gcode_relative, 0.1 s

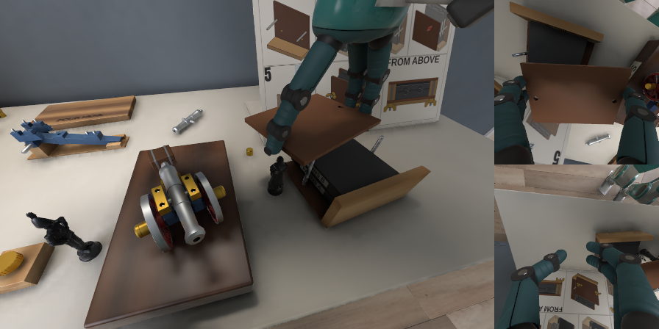R 420 -229 162, 3 3 -100, -58 81 0, 29, tips 0 -24 146, 12 22 147, -12 22 147. L 398 -19 104, -2 1 -100, -76 66 2, 126, tips 0 78 144, 12 -79 143, -12 -79 144. Base. Head 15 45. Camera 187 21 224, 68 18 -71, 26 -97 0

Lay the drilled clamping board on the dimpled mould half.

T1 G91 G1 X0.0 Y0.0 Z0.0 A0.0 B0.0 C0.0 S29.3
T2 G91 G1 X2.0 Y-15.0 Z-3.7 A0.1 B-0.1 C-3.6 S125.1
